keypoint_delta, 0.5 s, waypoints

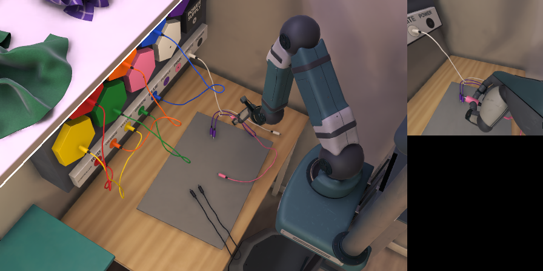R 134 1269 914, -69 72 1, 43 39 82, 1, tips 18 34 107, 19 55 109, 7 45 62. Base. Camera 1493, 1 83 55, 100 -1 0

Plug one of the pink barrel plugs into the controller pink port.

R458422576497496501498498487t502518489i505480484m500501500 B500500500
